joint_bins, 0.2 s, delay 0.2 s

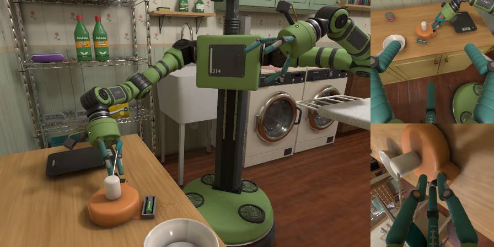R joints 60 23 -36 47 -106 65 17, 708 -181 68, 45 53 -72, -11 -77 -63, 19. L joints 75 68 -51 116 -74 52 18, 508 150 346, 49 -74 -45, -61 -67 42, 102. Torso joints 576. Camera 1182 191 400, -89 -32 -32, -34 94 -1

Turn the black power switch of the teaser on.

136 147 117 180 109 157 173 136 127 128 128 127 129 128 126 255 128
